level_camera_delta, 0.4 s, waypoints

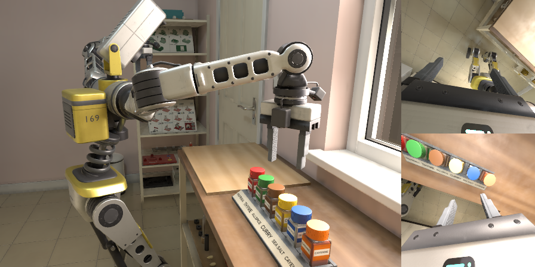R 181 217 614, 0 100 1, 72 0 -69, 56. L -266 92 1455, 0 100 0, 58 0 -82, 110. Base. Camera 452, 0 25 97, 100 0 0

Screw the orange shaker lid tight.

done
